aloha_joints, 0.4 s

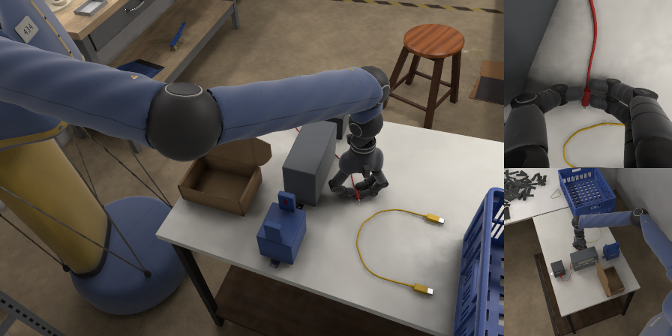R joints 86 35 -108 67 -70 4 123, 917 -357 2, 0 -1 -100, 100 1 0, 7, tips 0 -18 158, 15 9 160, -15 13 160. Torso joints 700. Base. Camera 661 -994 894, -2 66 -75, 99 -11 -12
[1.496, 0.606, -1.881, 1.172, -1.227, 0.063, 2.146, 0.05, 0.000, -0.018, 0.158, 0.015, 0.009, 0.160, -0.015, 0.013, 0.160, 0.700, 0.000, 0.000, 0.000]

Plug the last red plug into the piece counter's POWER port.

[1.497, 0.608, -1.880, 1.176, -1.229, 0.063, 2.147, 0.00, 0.000, -0.008, 0.154, 0.015, 0.003, 0.156, -0.015, 0.005, 0.156, 0.700, 0.000, 0.000, 0.000]
